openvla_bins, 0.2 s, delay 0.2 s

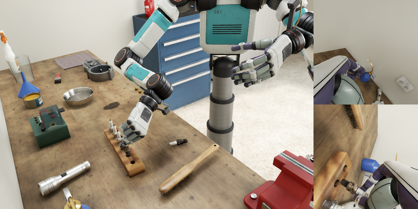R -112 120 843, -75 60 26, 13 52 -85, 0, tips 24 36 122, 21 55 121, 6 30 89, -8 25 78, -18 28 74. L 203 -115 663, -91 12 39, 22 -67 71, 93, tips 15 10 122, 21 -103 119, 4 -105 123, -13 -106 119, -28 -102 98. Camera 621, -7 -86 -51

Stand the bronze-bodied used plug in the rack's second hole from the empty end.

126 131 130 137 129 122 0 128 128 128 128 128 128 128 128 128 128 128 128 128 128 128 128 128 128 128 128 128 255 128 128 128 128 128 128 128 128 128 128 128 128 128 128 128
